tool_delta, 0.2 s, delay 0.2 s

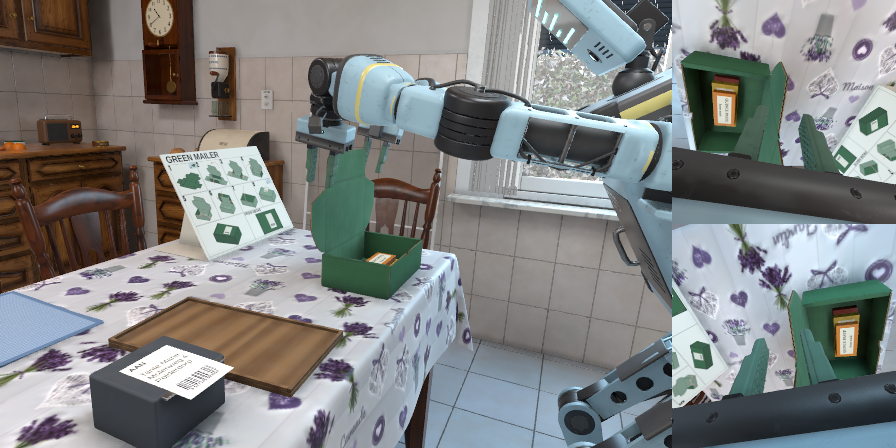R 99 145 1259, -21 98 -4, 89 17 -43, 35. L -29 142 978, -9 97 21, -89 -18 43, 35. Base. Camera 394, 1 24 97, 100 -3 0

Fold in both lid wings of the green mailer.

R499506533492500501500 L502494532508500498500 B500500500
